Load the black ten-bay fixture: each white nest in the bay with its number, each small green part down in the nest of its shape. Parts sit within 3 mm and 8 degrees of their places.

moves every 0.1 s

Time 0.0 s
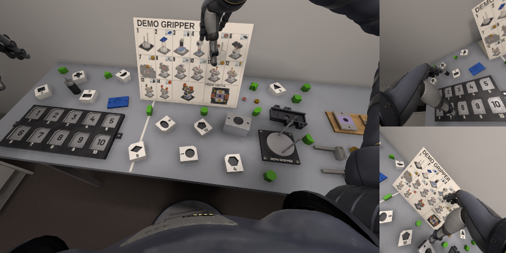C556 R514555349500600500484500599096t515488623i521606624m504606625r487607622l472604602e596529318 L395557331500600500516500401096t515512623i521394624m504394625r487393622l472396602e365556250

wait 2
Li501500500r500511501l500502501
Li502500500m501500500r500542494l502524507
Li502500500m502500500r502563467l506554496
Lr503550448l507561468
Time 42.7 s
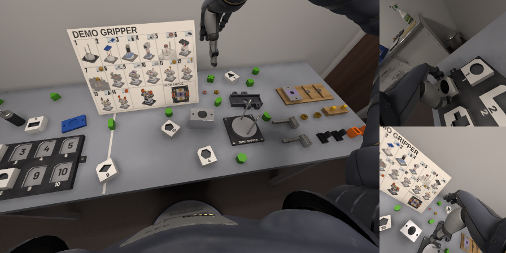C556 R514555349500600500484500599096t515488623i521606624m504606625r487607622l472604602e596529318 L319616275500600500599500516046t515484624i524423625m506423625r490457556l478459551e367542206

L500505501
L500505500
L500505499
L501505500
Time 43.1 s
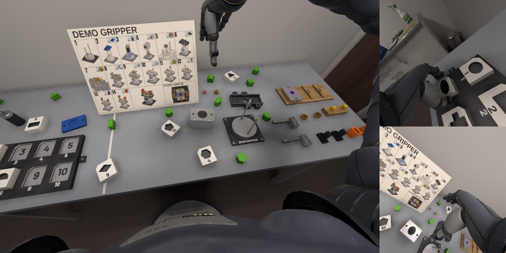C556 R514555349500600500484500599096t515488623i521606624m504606625r487607622l472604602e596529318 L319618276500600500599500515046t515484624i524423625m506423625r490457556l478459551e367542207

hold
L500501500
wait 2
L500500500t500484497i499508499m500508498
L500499500t499500500i500501500m500501500
L500498500t500501500i500498500m500499500
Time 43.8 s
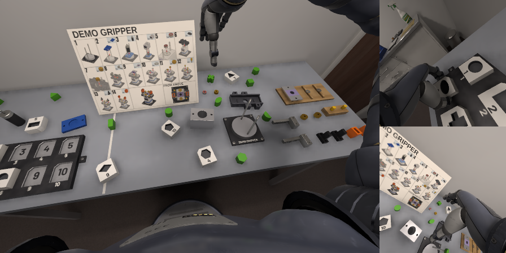C556 R514555349500600500484500599096t515488623i521606624m504606625r487607622l472604602e596529318 L319619276500600500599500515048t515485624i523423625m506423625r490457556l478459551e367542207

Lt500502500i500497500m500497500
L500497500t500502500i500496500m500496500
L500495500t500508500i500493500m500492500r500501502l500501502
L501489500t500508500i500493500m500493500r500504503l501503503
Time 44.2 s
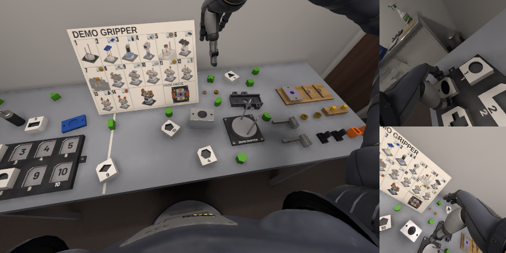C556 R514555349500600500484500599096t515488623i521606624m504606625r487607622l472604602e596529318 L319618276500600500599500515057t515489625i524418625m506417625r490457556l478459551e367542207

L503482501500501500500t500505500r500501505l500502505
L512474504500505500500r500501503
L524472509500510500500r500499505l500500502
L540481516500516500500l501500502e504498489
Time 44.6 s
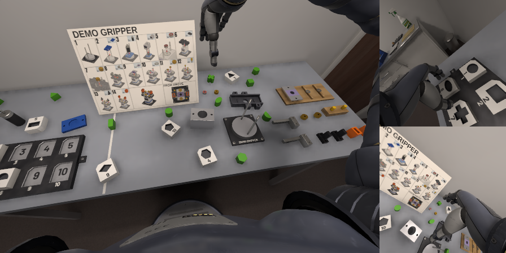C556 R514555349500600500484500599096t515488623i521606624m504606625r487607622l472604602e596529318 L322610277500600500599500510067t515494624i524413625m506413625r490459561l478461556e368540203

L552492523500521500500
L557498528500524500500r500500502l501500502
L558501531500525499500l500500502
L558501534500525499500t500499500
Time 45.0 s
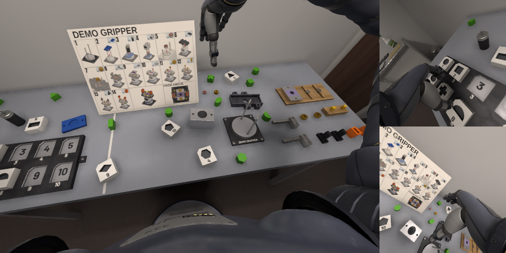C556 R514555349500600500484500599096t515488623i521606624m504606625r487607622l472604602e596529318 L347606289499600500597501474067t515494624i524413625m506413625r490459565l479461558e368540203

L558500536500525499500r500501501
L557500536500525499500
L556500536500526500500
L557500536500526500500
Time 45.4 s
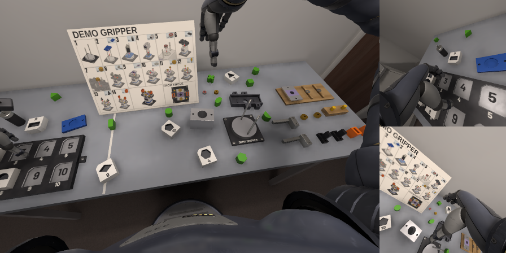C556 R514555349500600500484500599096t515488623i521606624m504606625r487607622l472604602e596529318 L372606304499600500580500440066t515494624i524413625m506413625r490460566l478461559e365546214

L557500536500525499500
L557500536501525499500
L557500535501525499500
L558500533500525500500e502520547
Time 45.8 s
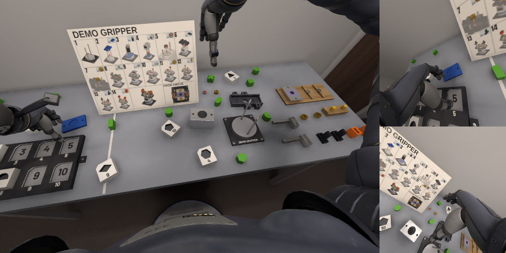C556 R514555349500600500484500599096t515488623i521606624m504606625r487607622l472604602e596529318 L393606318500600500557500417066t515494624i524413625m506413625r490460566l478461559e363555232

L560500531500525500500e506517550
L561500528501526500500
L563500525500526499500
L564500521500525499500
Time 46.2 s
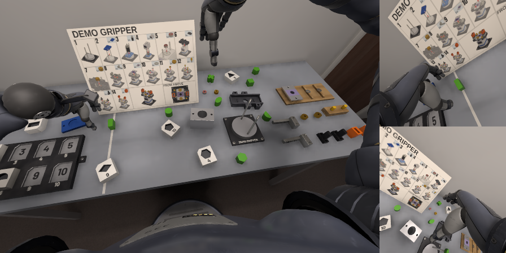C556 R514555349500600500484500599096t515488623i521606624m504606625r487607622l472604602e595529318 L419606331499600500522500402066t515494624i524413625m506413625r490460566l478461559e367562253

L565500516501525499500
L566500510501525500500
L566499504500525500500e524507542
L567499497500525499500e526506539
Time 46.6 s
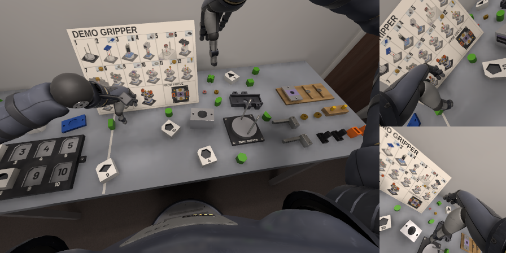C556 R514555349500600500484500599096t515488623i521606624m504606625r487607622l472604602e596529318 L451606337499600500480500402066t515494624i524413625m506413625r490460566l478461559e376568273

L565501491500525499500e527507535
L560508485500524500500e527510530
L553514483500521500500e525512524
L538517485500515499500e518513514
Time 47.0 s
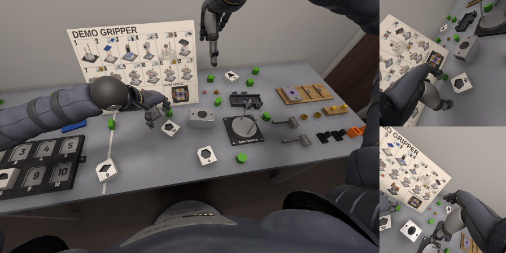C556 R514555349500600500484500599096t515488623i521606624m504606625r487607622l472604602e595529318 L476609332499600500447499415066t515494624i524413625m506413625r490460566l478461559e388572286

L523516489500509499500e510511506
L510510494500504499500
hold
hold
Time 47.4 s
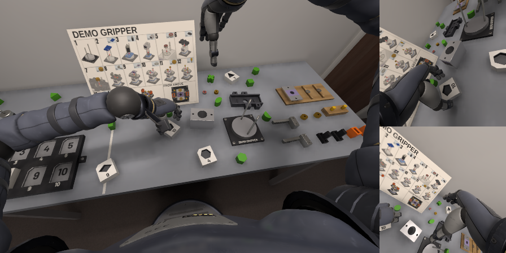C556 R514555349500600500484500599096t515488623i521606624m504606625r487607622l472604602e596529318 L483614329500600500440500420066t515494624i524413625m506413625r490460566l478461559e391575288

L500500500
L500501500
L500508500
L500515500
L500517500
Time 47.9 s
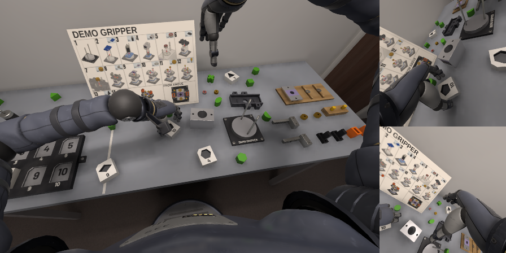C556 R514555349500600500484500599096t515488623i521606624m504606625r487607622l472604602e596529318 L483617329500600500440500420066t515494624i524413625m506413625r490460566l478461559e391576287

L501514500
L500507500
hold
L500500500
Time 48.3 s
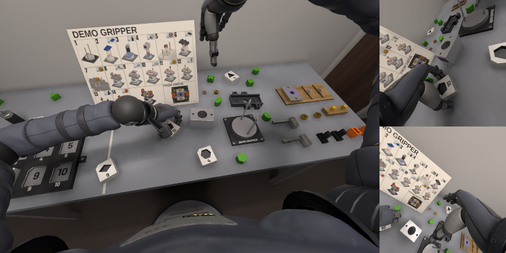C556 R514555349500600500484500599096t515488623i521606624m504606625r487607622l472604602e596529318 L483621329500600500440500420066t515494624i524413625m506413625r490460566l478461559e391578286

hold
Lt500496500i500505500m500504500
L500501500t500488500i500512500m500512500
Li500512500m500512500
Lt500489500i500506500m500507500
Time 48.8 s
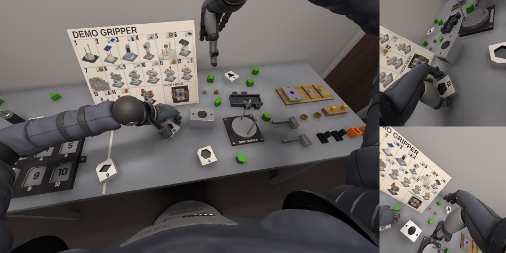C556 R514555349500600500484500599096t515488623i521606624m504606625r487607622l472604602e596529318 L483621329500600500440500420048t515486625i524423625m506422626r490460565l479461559e391579286

Lt500497500
Lt501485498i499507499m500507498r500500498l501499498
Lt502474494i499513498m500512496r500500497
L500499500t503470492i499515497m499514495r500500497l501500497
L499497499500501500500t502469492i499517497m499517495r500500497l500500498
L493489496501502500500r500500497l500500498
L484481492501504500500r500500497l501499498
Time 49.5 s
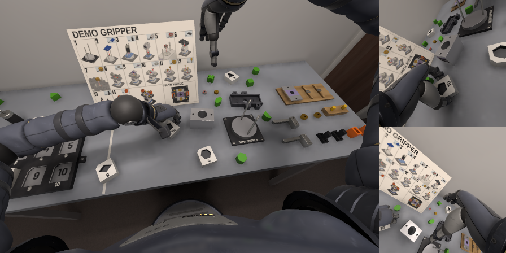C556 R514555349500600500484500599096t515488623i521606624m504606625r487607622l472604602e596529318 L483620329500600500440500420046t515484624i524423625m506423625r490460562l479461556e390578285

L468473485500508500500r500500497l501499498
L455470479499512500500
L445479474499514500500m500515496r500499497l500500498
L441491471500515500500
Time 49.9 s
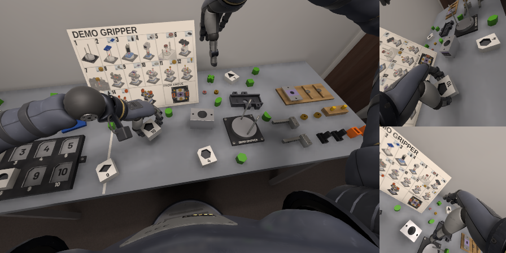C556 R514555349500600500484500599096t515488623i521606624m504606625r487607622l472604602e596529318 L465609320500600500428500431046t515484624i524424625m506423625r490460559l479460553e374567270

L439498470500516500500
L438499470499516500500t503471493i498515497r499499499l500499499
L438500471499516500500
L439500471499516500500
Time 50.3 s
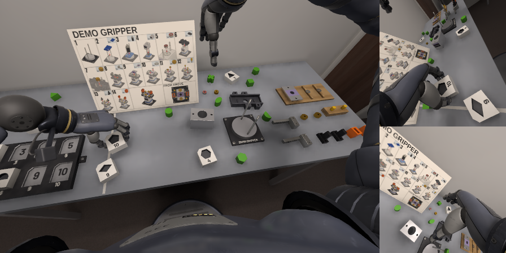C556 R514555349500600500484500599096t515488623i521606624m504606625r487607622l472604602e596529318 L439608308500600500414500450046t515485624i524424625m507423625r490458557l479459552e364557239

L439500471499516500500r500499499l500499499
L438500471499516500500
L440500471499516500500
L444501473499515500500
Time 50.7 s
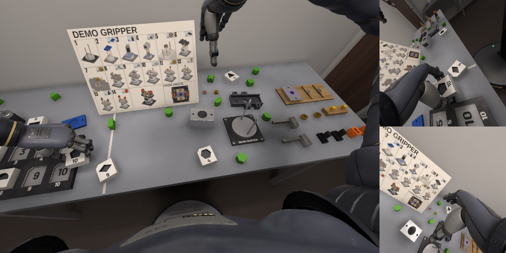C556 R514555349500600500484500599096t515488623i521606624m504606625r487607622l472604602e596529318 L413608295500600500404500471046t515485625i523423625m507423625r490458556l478458551e364548218

L455508479499512500500e503493481
L468515485499509500500e501500491
L483518492
L493516497
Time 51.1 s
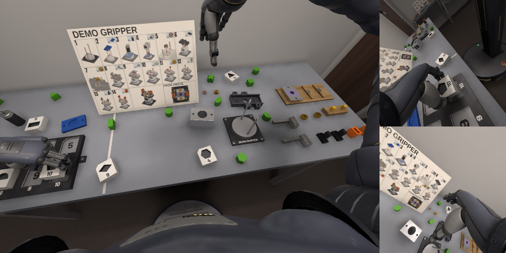C556 R514555349500600500484500599096t515488623i521606624m504606625r487607622l472604602e596529318 L399613289500600500401501484046t515485625i523423625m507423625r490458556l478458551e365546213

L499510499
hold
hold
hold
L500502500500501500500
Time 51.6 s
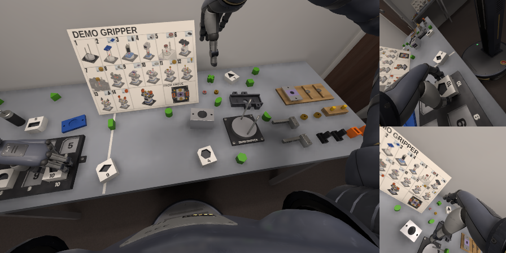C556 R514555349500600500484500599096t515488623i521606624m504606625r487607622l472604602e596529318 L398616288500600500401500484046t515485625i523423625m507423625r490458556l478458551e365547213

L500505500
L500506500
L500505500
L500505500
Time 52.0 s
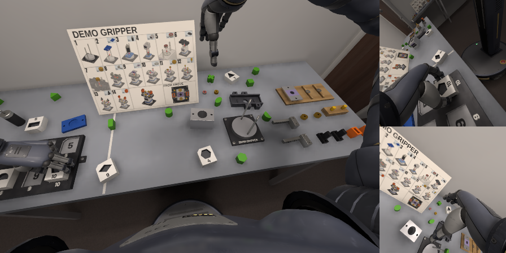C556 R514555349500600500484500599096t515488623i521606624m504606625r487607622l472604602e596529318 L398618288500600500401500484046t515485625i523423625m507423625r490458556l478458551e365547214

L500505500
Lt501470493r500499500
hold
L500502500500500500500
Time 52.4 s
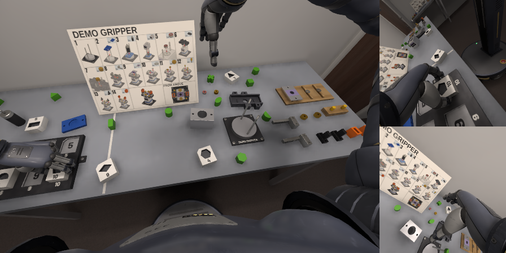C556 R514555349500600500484500599096t515488623i521606624m504606625r487607622l472604602e596529319 L398619288500600500401500484046t515485625i523424625m507423625r490457556l478458551e364547215

hold
Lt500477495i499512498m499511497
Lt500492499i500504499m500504499
L500500500t500501500i500499500m500499500
L500499500t500502500i500498500m500498500
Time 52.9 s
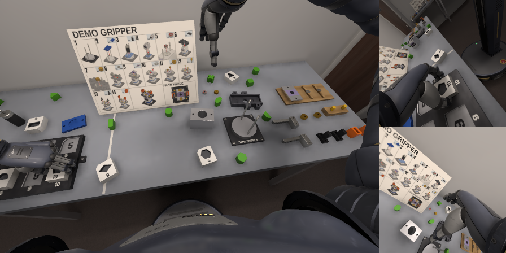C556 R514555349500600500484500599096t515488623i521606624m504606625r487607622l472604602e596529318 L398619288500600500401500484050t515487625i524422625m506422625r490457556l478458551e364547214

L500498500t500503500i500497500m500497500
L500497500t500503500i500496500m500496500
L500495500t500508500i500491500m500491500r500502503l500502504
L498489501500495500500t500506500i500493500m500493500r500503504l500501503
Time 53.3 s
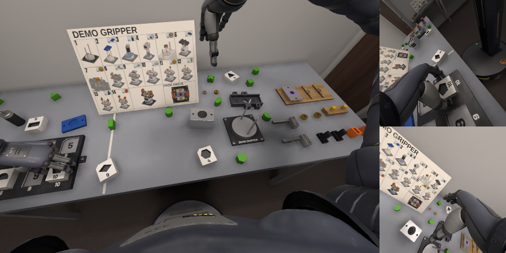C556 R514555349500600500484500599096t515488623i521606624m504606625r487607622l472604602e596529318 L398618288500600500401500484059t515491625i524417625m506417625r490458557l478459552e365547214

L496482504500489500500r500501505l501502506
L494470507500479500500r500501503l500500503
L491462510500469500500l500500503
L487468513500462500500t500499500r500500502l500500502
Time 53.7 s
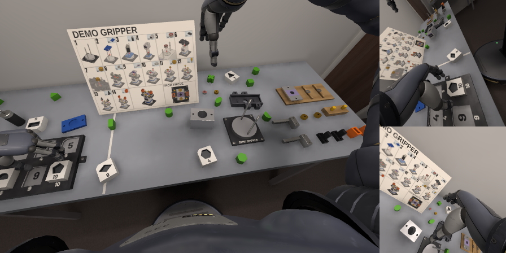C556 R514555349500600500484500599096t515488623i521606624m504606625r487607622l472604602e596529318 L395605292500600500414500450067t515495624i524413625m506413625r490460562l478460557e367543207

L483481516500459500500t500499500r500500502
L479492520500458500500r500500502
L477498523501458500500r500500502l501500501
L477500524501458500500r500500502
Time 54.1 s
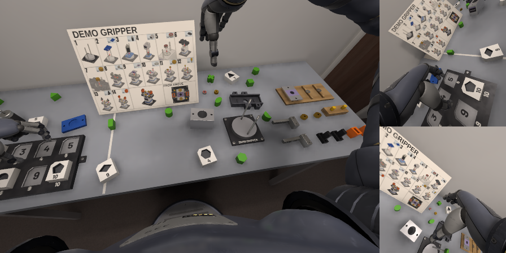C556 R514555349500600500484500599096t515488623i521606624m504606625r487607622l472604602e596529318 L387601299500600500452500412066t515494624i524413625m506413625r490460564l478460558e369539202

L477500524500459500500r500500502l500501501e497501507
L477500524500459501500l500501501
L477500524500459501500
L476501524500459501500
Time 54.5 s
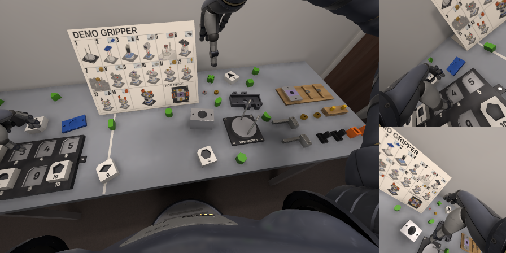C556 R514555349500600500484500599096t515488623i521606624m504606625r487607622l472604602e596529319 L376601311501600499518499402066t515494624i524413625m506413625r490460566l479461560e367541207

L475501525500458501500
L475501526500457501500
L475500526500456501500
L476500525500456501500
